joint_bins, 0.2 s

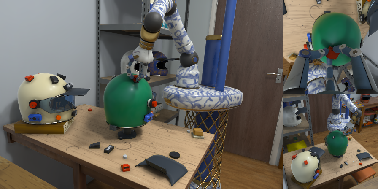R joints 0 33 41 94 139 -81 -36, 484 133 316, 1 -42 -91, -1 -91 42, 18, tips 0 -14 141, 18 5 143, -18 6 143. Torso joints 589. Base. Camera 908 915 429, -49 -84 -21, -87 49 5

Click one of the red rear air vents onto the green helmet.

131 122 130 137 126 137 129 6 128 128 128 128 128 128 128 128 128 128 128 128 128
